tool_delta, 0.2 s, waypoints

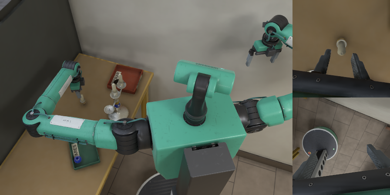R 520 976 919, 0 100 0, 98 0 17, 110. L -394 1289 985, 0 100 0, -6 0 100, 45. Base. Camera 2207, -1 81 59, 100 1 0

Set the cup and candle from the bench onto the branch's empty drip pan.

R500500500 L500501505 B500500500
